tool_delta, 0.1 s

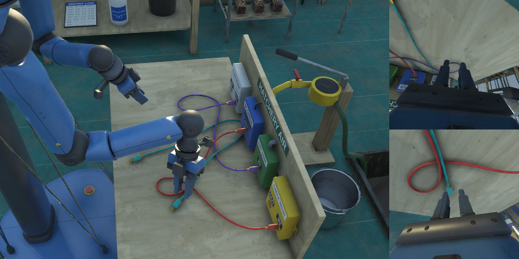R 12 1001 649, -6 95 -32, 84 -13 -52, 25. L -135 946 980, 46 86 20, -39 0 92, 25. Base. Camera 1864, 3 75 66, 100 -5 0

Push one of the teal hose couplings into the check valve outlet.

R499496501501500504500 L500500500 B500500500
